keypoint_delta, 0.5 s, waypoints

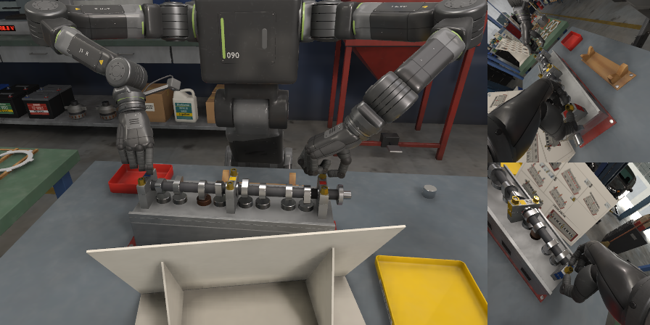R -229 419 696, 0 100 1, 26 1 -96, 9, tips 18 29 107, 18 64 108, 6 43 74, -10 40 66, -22 39 60. L 161 418 645, 0 100 -1, 97 0 -25, 10, tips 17 -29 106, 18 -65 108, 6 -44 74, -10 -40 66, -21 -39 59. Base. Camera 582, -1 50 86, 100 2 0

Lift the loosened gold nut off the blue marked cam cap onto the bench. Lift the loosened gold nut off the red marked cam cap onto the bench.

R500500501533500492467500504t500501499i500500500m500500500r500500500l500500500 L498502501478500476522500528t500500500i500501500m501501500l500500500 B500500500
